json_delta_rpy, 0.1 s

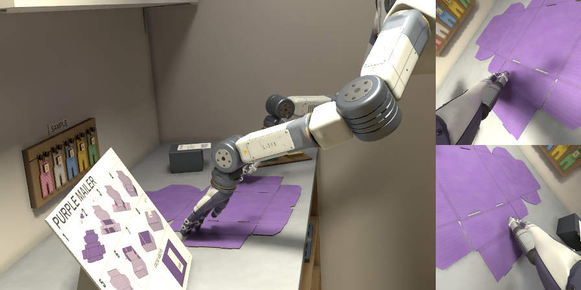R 467 -130 811, -21 -8 -97, 92 32 -23, 30, tips 55 104 74, 26 142 99, 4 156 99, -18 145 97, -40 122 85. L 515 339 811, -20 12 -97, -84 49 23, 31, tips 55 -104 75, 27 -144 96, 2 -155 100, -18 -145 97, -40 -122 85. Base. Camera 248 1558 1335, 21 -95 -23, -98 -19 -8

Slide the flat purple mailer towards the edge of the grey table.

{"right": {"position": {"x": -8.6, "y": -7.1, "z": 0.0}, "rotation": {"roll": -0.1, "pitch": -0.2, "yaw": 0.4}, "grip": 0.29}, "left": {"position": {"x": -11.7, "y": -8.0, "z": 0.4}, "rotation": {"roll": 0.0, "pitch": -0.2, "yaw": 0.3}, "grip": 0.30}}
